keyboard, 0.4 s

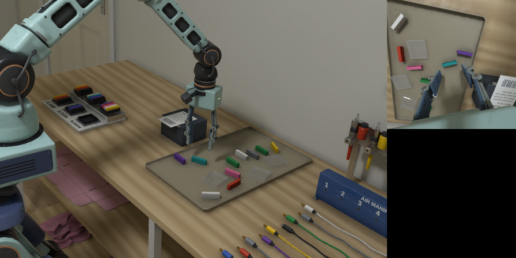R 61 693 1297, 0 100 0, -91 0 42, 60. Base. Camera 1533, 3 45 89, 100 -6 0

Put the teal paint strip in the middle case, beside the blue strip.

> d2 f13 s2 e1
